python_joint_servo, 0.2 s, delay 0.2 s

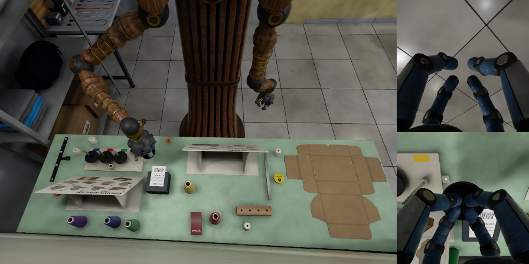R joints 80 65 -114 122 57 -85 3, 483 -344 908, 0 0 -100, 70 71 0, 12, tips 0 -15 177, 15 1 176, -3 16 177, -17 -2 177. L joints 91 -1 50 51 1 -50 -51, -177 441 425, 0 0 -100, 0 -100 0, 30, tips 0 24 178, 25 0 179, 0 -25 179, -25 0 179. Torso joints 474. Base. Camera 908 17 1975, -46 -7 -89, -6 100 -5
right.servo_j([1.401, 1.137, -1.982, 2.131, 0.988, -1.486, 0.054])
right.gripper.move(0.012)
right.move_thumb(0.000, -0.015, 0.177)
right.move_index(0.015, 0.001, 0.176)
right.move_middle(-0.003, 0.016, 0.177)
right.move_ring(-0.017, -0.002, 0.177)
left.servo_j([1.581, -0.018, 0.868, 0.887, 0.016, -0.876, -0.888])
left.gripper.move(0.030)
left.move_thumb(0.000, 0.024, 0.178)
left.move_index(0.025, 0.000, 0.179)
left.move_middle(0.000, -0.025, 0.179)
left.move_ring(-0.025, 0.000, 0.179)
torso.move(0.474)
base.move(0.000, 0.000, 0.000)

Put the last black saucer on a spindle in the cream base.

right.servo_j([1.442, 1.226, -1.889, 2.043, 1.119, -1.462, -0.112])
right.gripper.move(0.000)
right.move_thumb(-0.001, 0.005, 0.164)
right.move_index(-0.012, -0.004, 0.157)
right.move_middle(0.004, -0.015, 0.156)
right.move_ring(0.014, 0.004, 0.155)
left.servo_j([1.584, -0.013, 0.872, 0.879, 0.011, -0.871, -0.893])
left.move_thumb(0.000, 0.025, 0.178)
torso.move(0.475)
